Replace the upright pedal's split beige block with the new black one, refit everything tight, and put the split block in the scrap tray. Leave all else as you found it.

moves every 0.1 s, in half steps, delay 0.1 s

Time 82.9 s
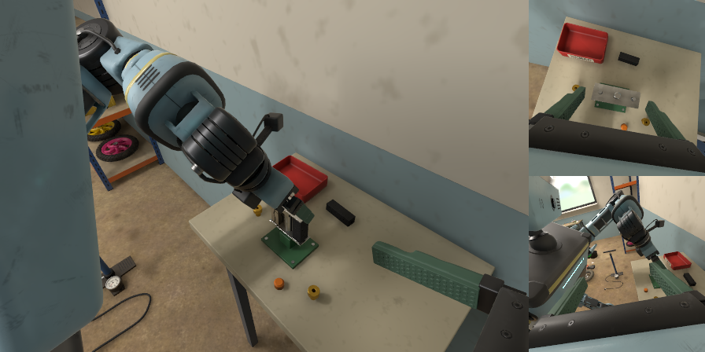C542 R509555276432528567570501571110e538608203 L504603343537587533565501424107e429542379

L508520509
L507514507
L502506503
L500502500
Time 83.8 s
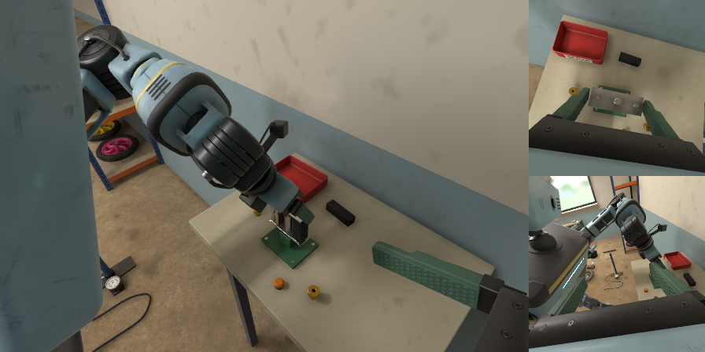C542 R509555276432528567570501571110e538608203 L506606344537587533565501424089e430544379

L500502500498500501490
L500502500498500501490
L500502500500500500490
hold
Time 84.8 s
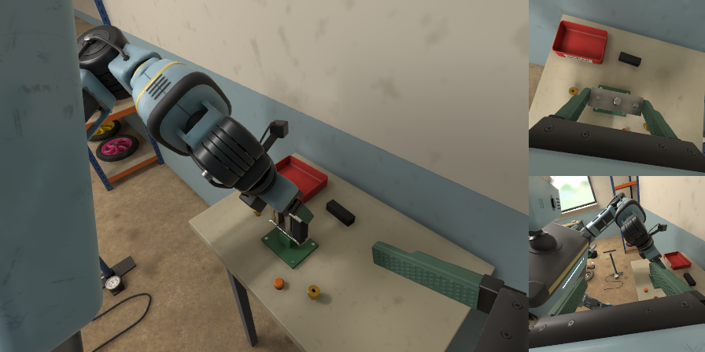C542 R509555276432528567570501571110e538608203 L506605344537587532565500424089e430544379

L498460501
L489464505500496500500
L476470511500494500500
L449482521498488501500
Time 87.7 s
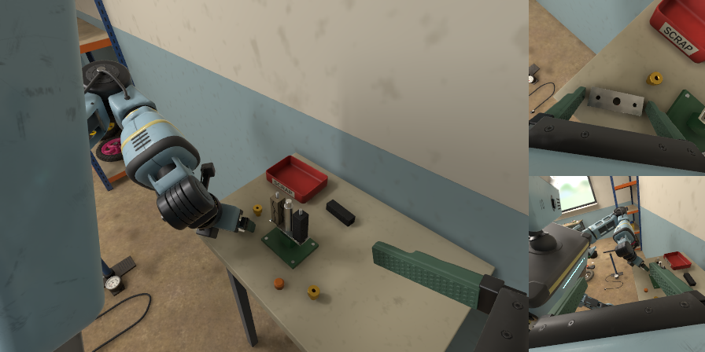C542 R509555276432528567570501571110e538608203 L470634358516587547594501467106e416562391

L504456491496512500460
L511452491492524503460
L520460494486548504468e443476508
L524472497480568506500e422486512
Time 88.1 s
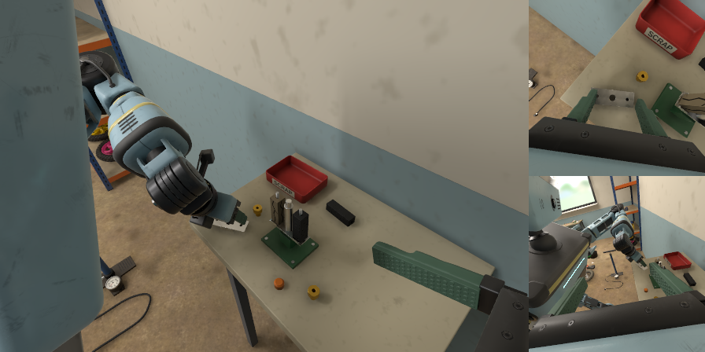C542 R509555276432528567570501571110e538608203 L473625357523590538586499449053e409556391

L525476498479576501500
L527476497483576496500
L527474497486574492500
L528476499490574488500
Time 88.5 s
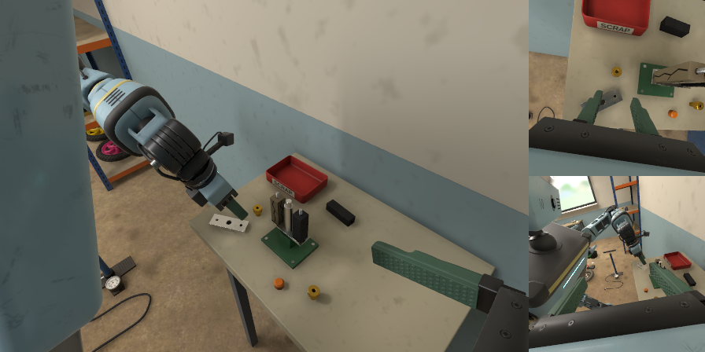C542 R509555276432528567570501571110e538608203 L479619356538592507544488411050e393559394

L526476500492570484500e454516503
L525476498493568481500
L525474498494566475500
L525476498495566470500
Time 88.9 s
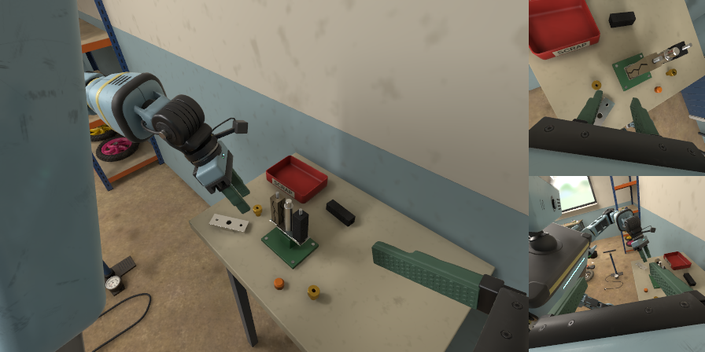C542 R509555276432528567570501571110e538608203 L485613356549583475486479403050e385564394

L526478500497566466500e490546506
Re498500501 L527478502499564461500e497562507
L527480502498562456500e507566503
L524484501498556456500e513558501
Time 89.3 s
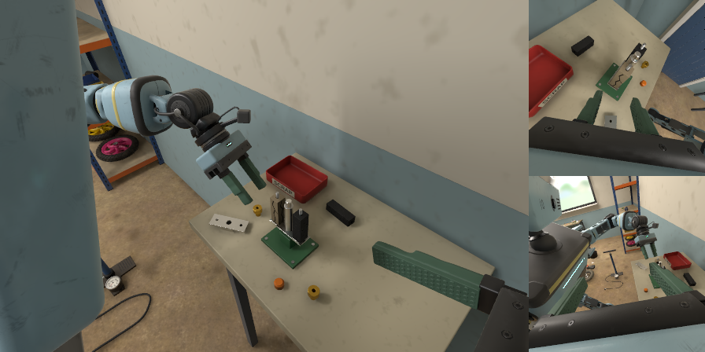C542 R509555276432528567570501571110e538608203 L491609356554569451443486419050e385575395

L522490500498544463500
L516494499499530472500
L509496499499516484500
L503500501500506493500
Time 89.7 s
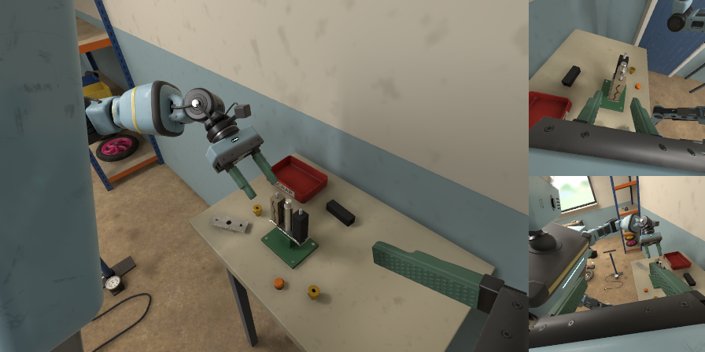C542 R509555276432528567570501571110e538608203 L494607356554556437424499435050e387582395

hold
hold
hold
L506504491
L513508483
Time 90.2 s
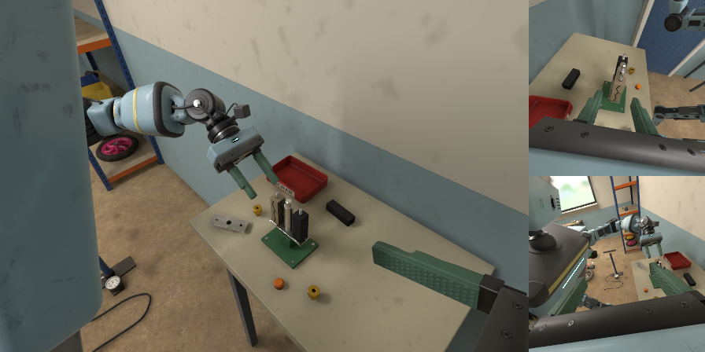C542 R509555276432528567570501571110e538608203 L494607356554556437424500435050e388582395

L518512479499498498500
L519514478
L516514480
L515512483
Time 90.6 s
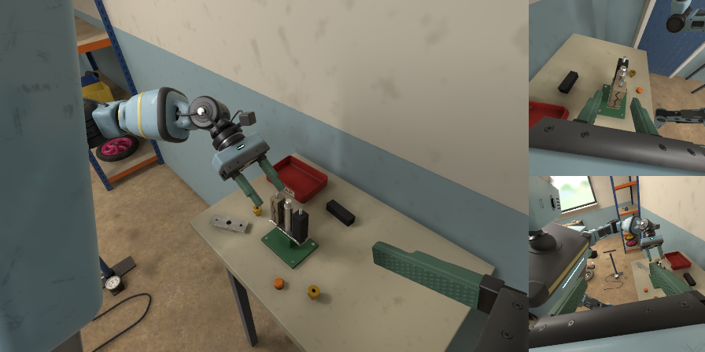C542 R509555276432528567570501571110e538608203 L498610351555555437425500434050e391583395

L512512485
L510510489
hold
L502502499
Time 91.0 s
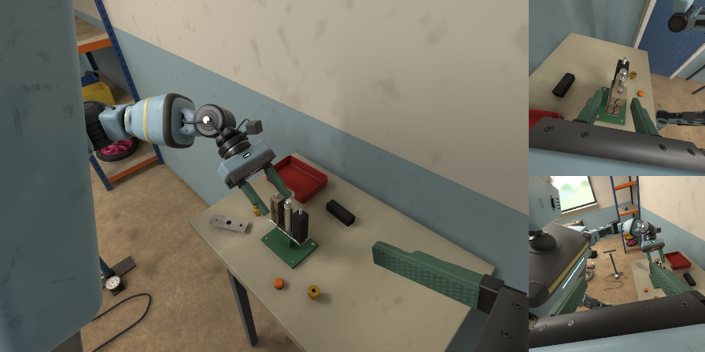C542 R509555276432528567570501571110e538608203 L501612349555555437425501434050e394584395

L500500500500500500460
L500500500498500501460
L502500499500500500460
hold
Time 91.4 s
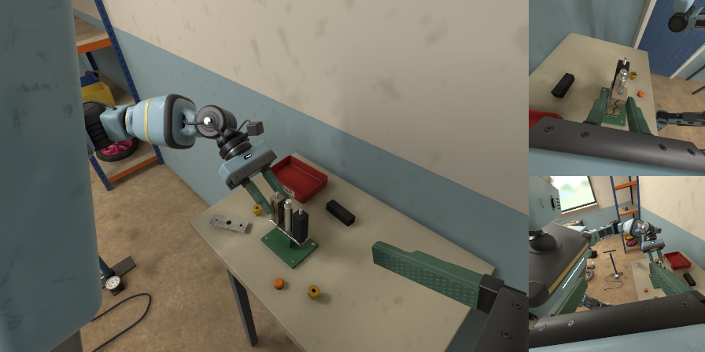C542 R509555276432528567570501571110e538608203 L501612348555555437425500434022e394584395

L500502500500500500500
hold
hold
hold
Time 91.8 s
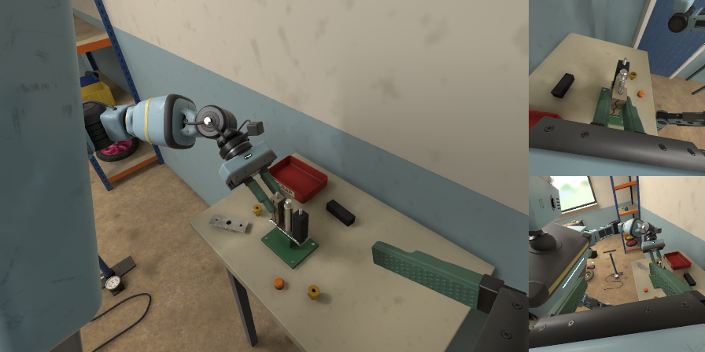C542 R509555276432528567570501571110e538608203 L501612348555555437425500434021e394584395

L500486500
L500468500
L500448500
L499436498
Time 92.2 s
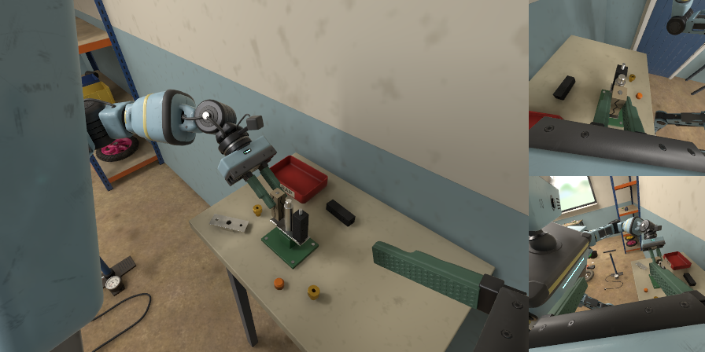C542 R509555276432528567570501571110e538608203 L501606348555555437425500434020e394582395

L499432498e506470501
L500432500e506466501
L503434505e512472500
L506442513506502498500
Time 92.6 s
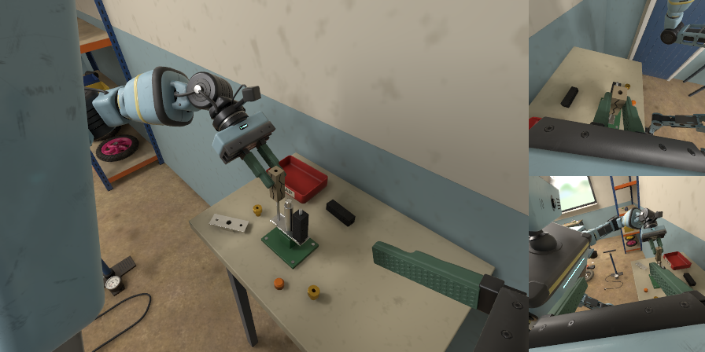C542 R509555276432528567570501571110e538608204 L501591349555555437424500435020e396576395

L515470538539510487500
L521506563574518479500
L523536573590524481500
L524556575594530488500
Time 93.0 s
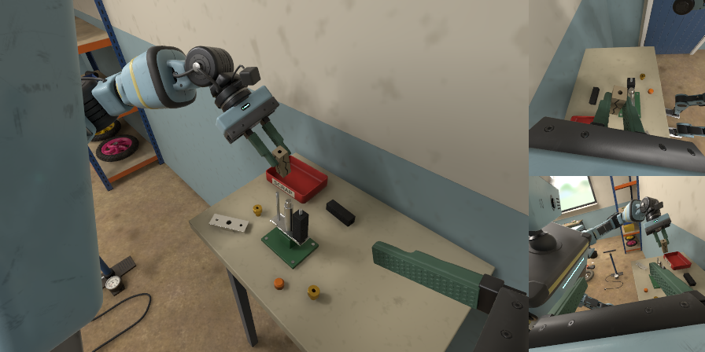C542 R509555276432528567570501571110e538608203 L505592362556575465419541459020e400571395

L524564575594536495500e530480495
L520568573595538504500
L517568572593540512500
L516568570589542521500
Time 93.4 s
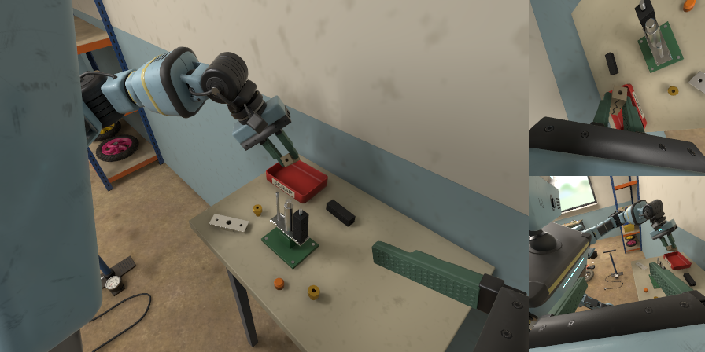C542 R509555276432529567570501571110e538608203 L509605376549587502414549512020e407568394

L518566569585542529500
L516564566579540535500e559492484
L510548548560530531500
L505530530538518523500
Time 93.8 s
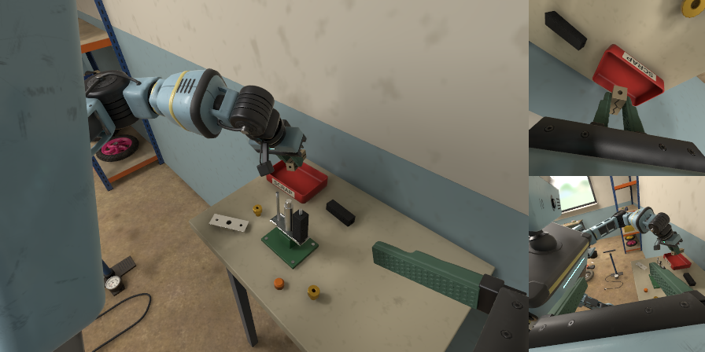C542 R509555276432529567570501571110e538608204 L513618390536585539417510555020e418567391

L502514515519510511500
L502508506508504505500
hold
hold
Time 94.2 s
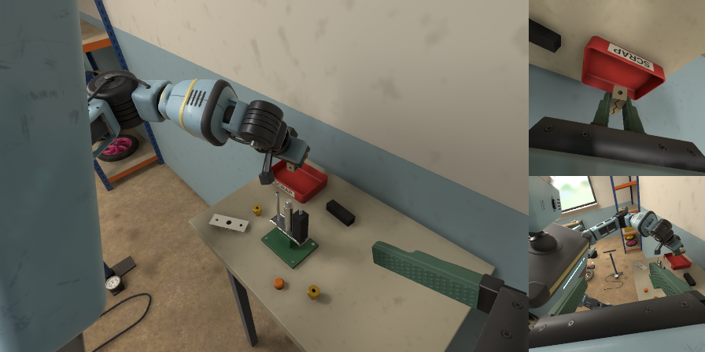C542 R509555276432528567570501571110e538608204 L513620392533583545419500559020e421567390

hold
L499512498500502500500
L500524496500504500500
L500532496498504501500
L500534496498504501500
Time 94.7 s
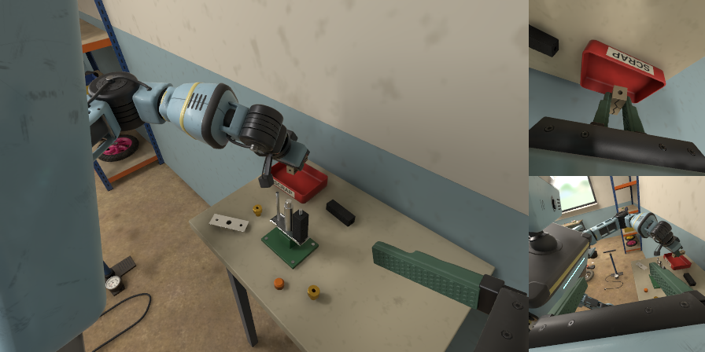C542 R509555276432528567570501571110e538608204 L513624391534583544420500561020e421569390

L499532498
L499526498
L500522500
L500522500
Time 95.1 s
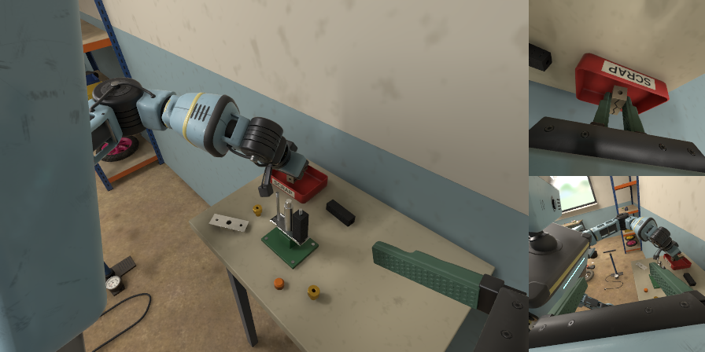C542 R509555276432528567570501571110e538608204 L513630391534583543421500562020e421572390

L500520500
L500518500
hold
hold
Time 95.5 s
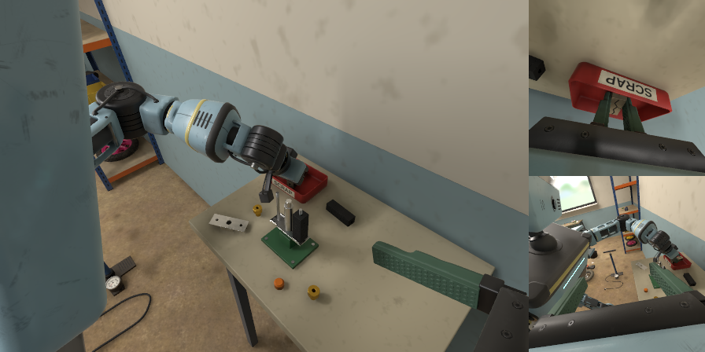C542 R509555276432528567570501571110e538608204 L513634391534583543421500562021e421573390

L500504500
hold
L500504500500500500513
hold
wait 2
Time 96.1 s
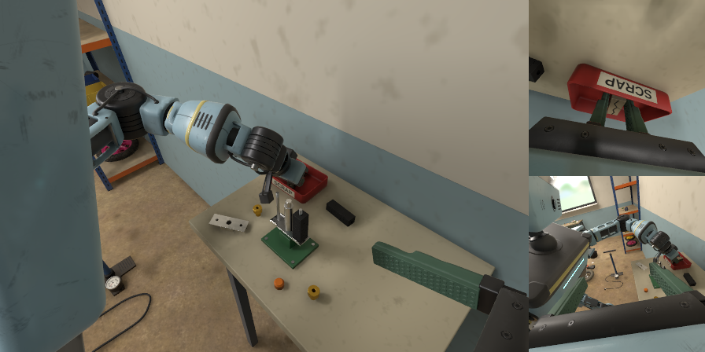C542 R509555276432528567570501571110e538608204 L513635391534583543421500562033e421574390

L500496500
L500484500
L500468500
L499452498
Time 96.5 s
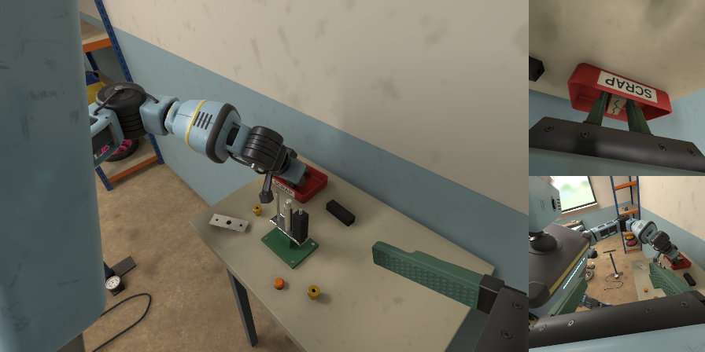C542 R509555276432528567570501571110e538608204 L513632391534583543421500562033e421572390

L499440498499496498517
L499448498484476486500e491478501
L501464497467452474500e488490503
L504476495455434467500
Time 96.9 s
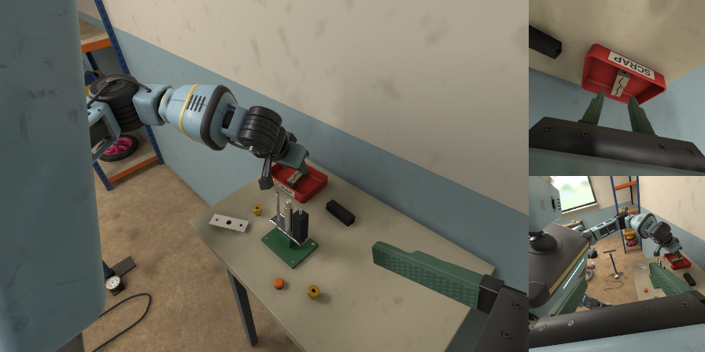C542 R509555276432528567570501571110e538608203 L513621391535584541415511551051e419568391

L506484491448426467500
L511486488446422468500
L515492483447420470500
L518496479448420474500
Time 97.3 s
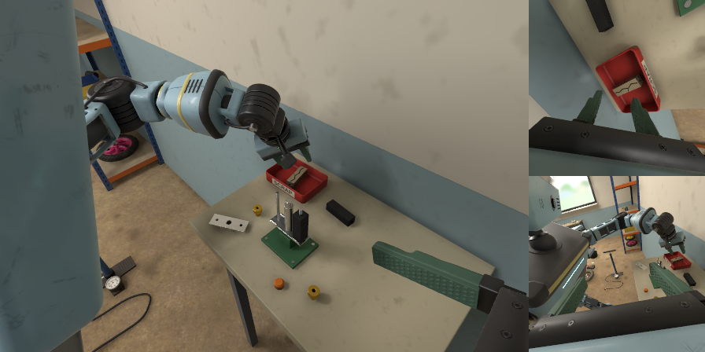C542 R509555276432528567570501571110e538608203 L515617388537590526412542478050e419571391

L519498478446418478500e514510496
L519498478445416481500e516508495
L521498477444416483500e516510495
L521500477445416488500
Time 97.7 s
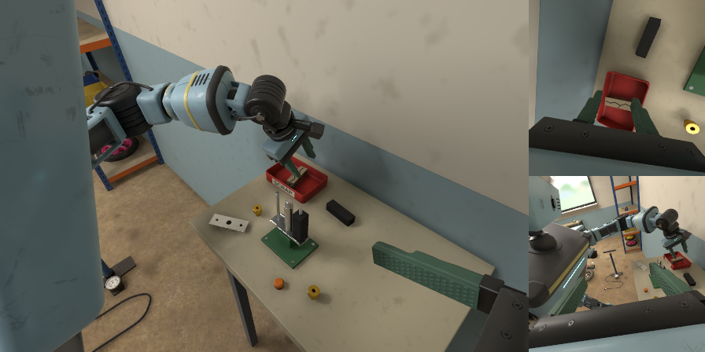C542 R509555276432528567570501571110e538608204 L519617383537592513446533423050e423574390

L521500477445416492500
L523500476443414496500
L521502477445416499500
L519504478446416504500
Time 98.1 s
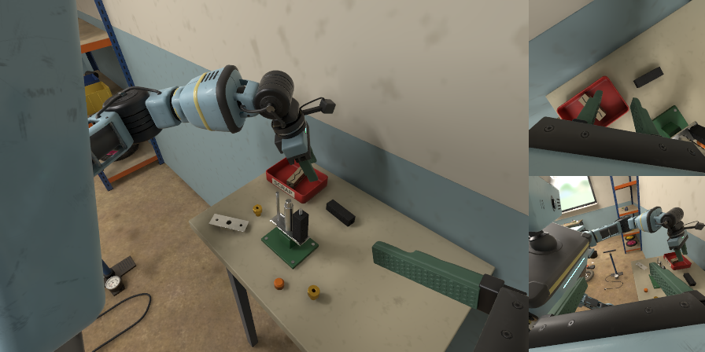C542 R509555276432529567570501571110e538608204 L524617378538593498507495400050e427577388

L519504478445416507500
L517506482444416509500
L515508483445416514500
L514510484445416518500e513508491
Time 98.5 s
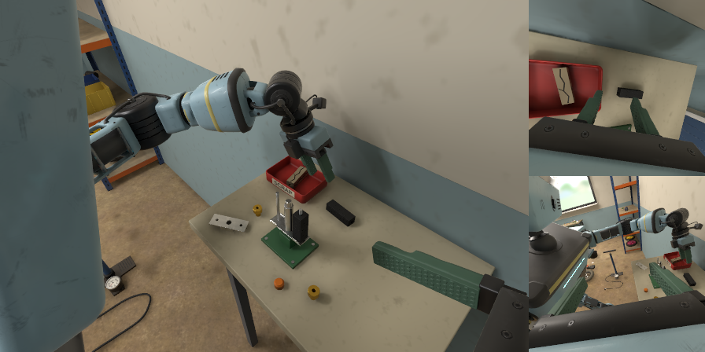C542 R509555276432528567570501571110e538608204 L528618374537591483564461434050e431580386

L513512483445416521500e515504493
L510514486445418525500e512510492
L509516487447420529500
L507518488447422532500
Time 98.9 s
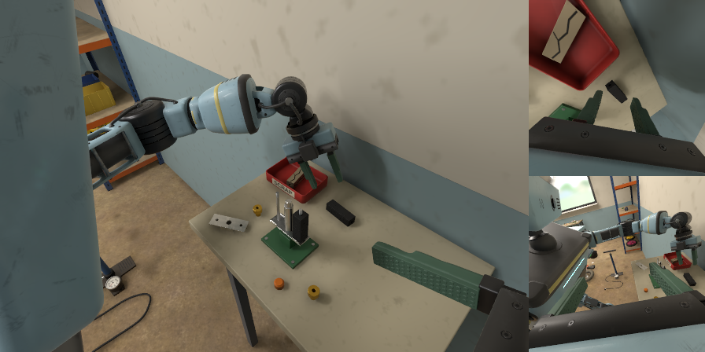C542 R509555276432528567570501571110e538608204 L530620371536588469593463503050e434582384

L505520492449426532500
L502518496461442527500
L501510497472462520500
L498508497484478512500
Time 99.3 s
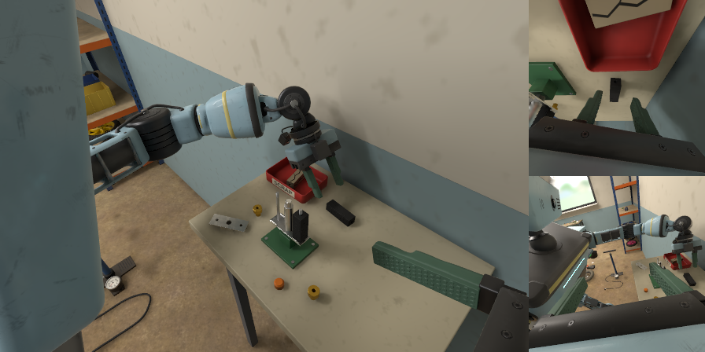C542 R509555276432528567570501571110e538608204 L531624369535583457583494555050e436585383

L499504498494490506500
hold
hold
hold
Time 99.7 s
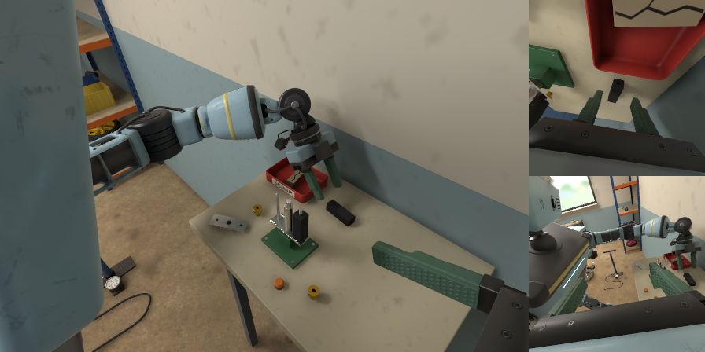C542 R509555276432528567570501571110e538608204 L531625369534583456579500561050e436585383

L506508494500502500500
L512518485500504500500
L513526480500504500500
L514526481502504499500
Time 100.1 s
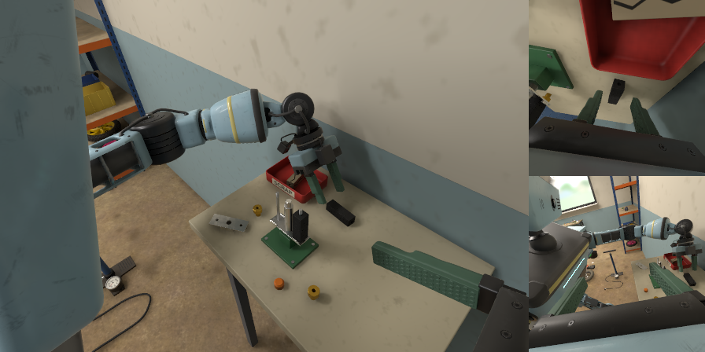C542 R509555276432528567570501571110e538608204 L533628366533583455580500560050e438587381

L514526484
L510524486
L507520488
L506516491500500500460
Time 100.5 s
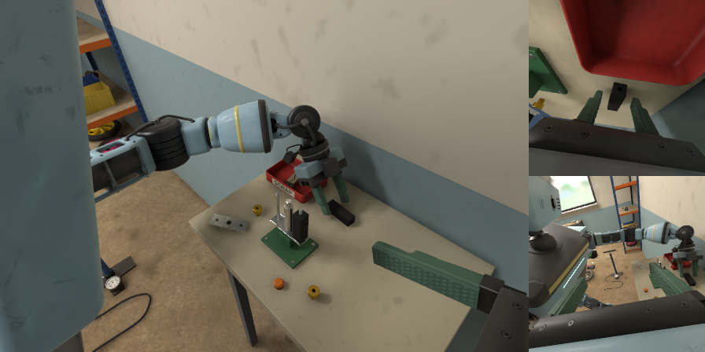C542 R509555276432528567570501571110e538608204 L535633363533583455581500559050e440589379

L504510495500500500460
L501504497500500500460
L500502500500500500472
hold
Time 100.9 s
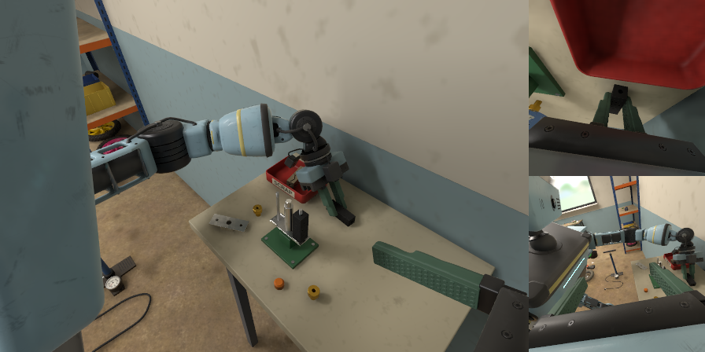C542 R509555276432528567570501571110e538608204 L536635362533583455581500559020e441590379

hold
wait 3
L500486500
L500470500
L496452498501506497500
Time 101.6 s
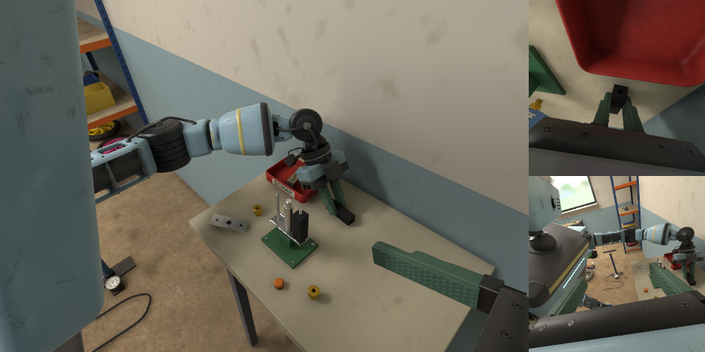C542 R509555276432528567570501571110e538608204 L536632362533583455581500559020e441588379

L488442493504514491500
L482446490513540473500
L478452488521566456500
L473454484525576446500
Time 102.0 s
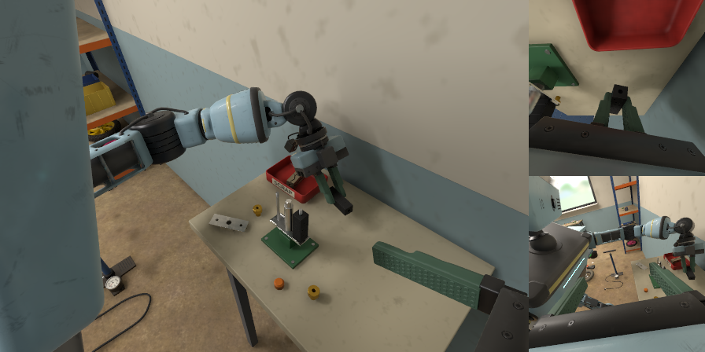C542 R509555276432528567570501571110e538608204 L531619360536580452593472524020e436586383

L470450483527578442500
L468450483530576443500
L468450483532574442500
L468448483533572441500
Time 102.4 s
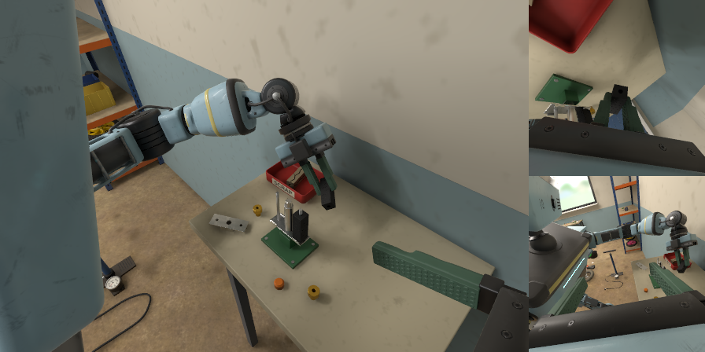C542 R509555276432528567570501571110e538608204 L524607356542574447568436465020e427587387

L468448483534570438500
L469450482534568438500
L468450483537568436500
L467452481540566436500
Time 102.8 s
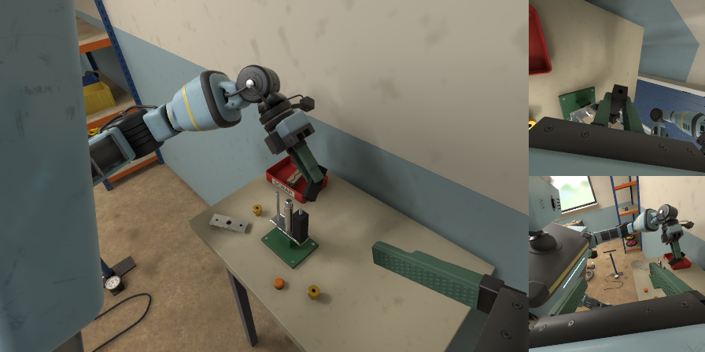C542 R509555276432528567570501571110e538608204 L518597353548567443513431429020e420588390

L467456481540564436500
L465458482539562435500
L462464481541560434500
L458476479542558435500
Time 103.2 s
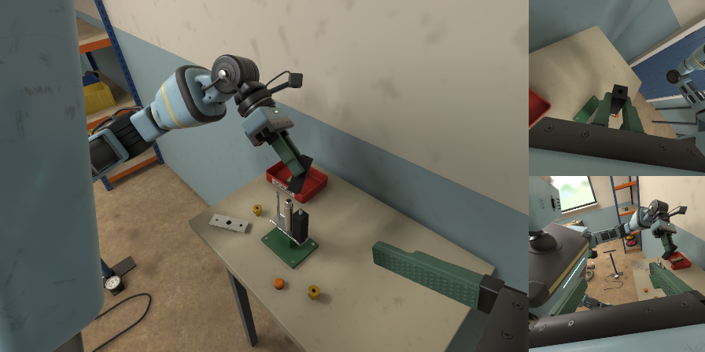C542 R509555276432528567570501571110e538608204 L509588348553559439443472423020e413591392

L460488478541550441500
L471500485525532461500
L486508492511514484500e481506503
L496512498502504496500
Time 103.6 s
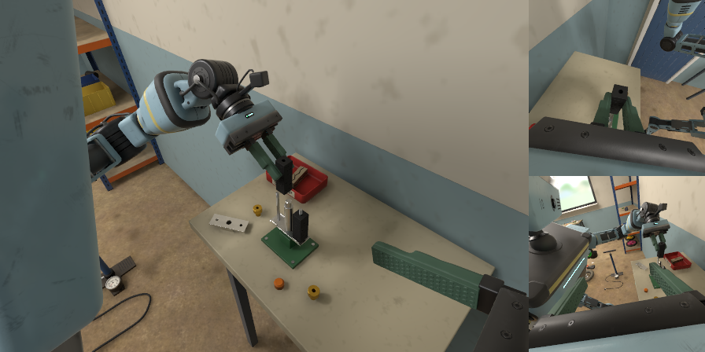C542 R509555276432528567570501571110e538608204 L504588345555556438425500434020e407594392

L499510498
L500508500500500500500
hold
L500502500
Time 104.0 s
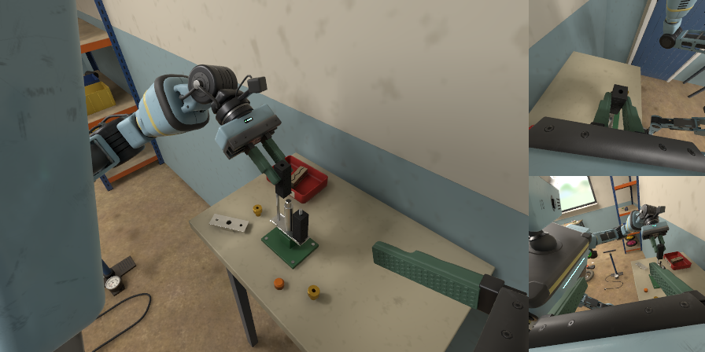C542 R509555276432528567570501571110e538608204 L504589345555556438425500434020e406595392

hold
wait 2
L494500509
L486502516499500498500
L485504517
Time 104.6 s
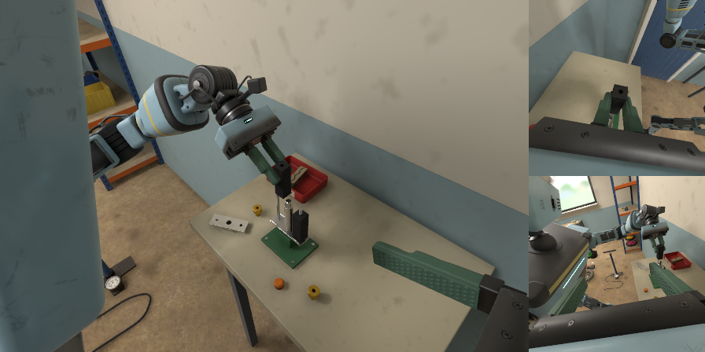C542 R509555276432528567570501571110e538608204 L503589346555556438425500434020e404595393

L489508512
L495512508
L499512503
L500512500
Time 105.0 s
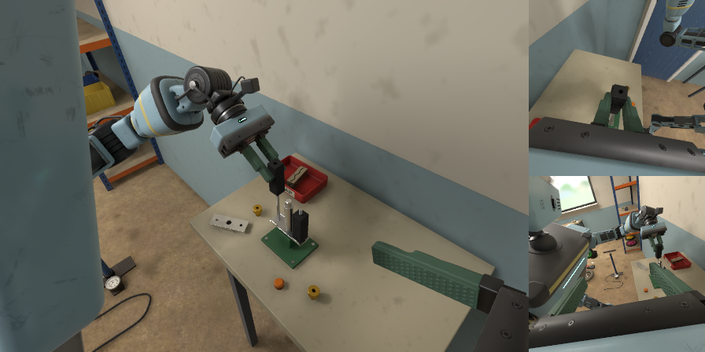C542 R509555276432528567570501571110e538608204 L501591349555555437425500434020e402596393

L500512500
L500510500
hold
hold
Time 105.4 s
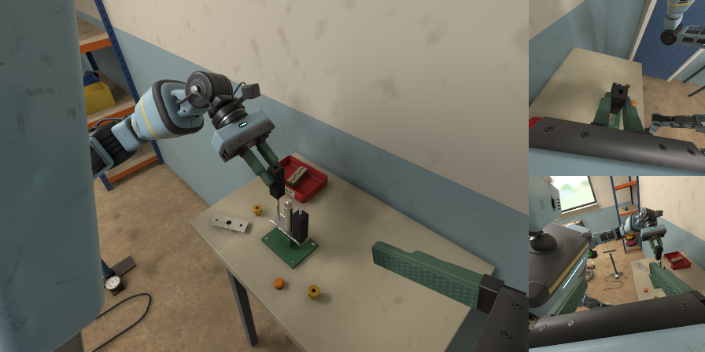C542 R509555276432528567570501571110e538608204 L501593349555555437425500434020e401597393

hold
L500512500
L500526500
L500540500
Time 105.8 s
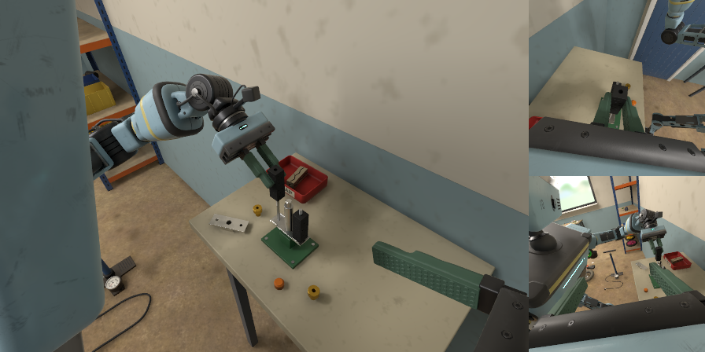C542 R509555276432528567570501571110e538608204 L501596349555555437425500434020e400598392

L500548500
L500552500
L500550500
L501542502
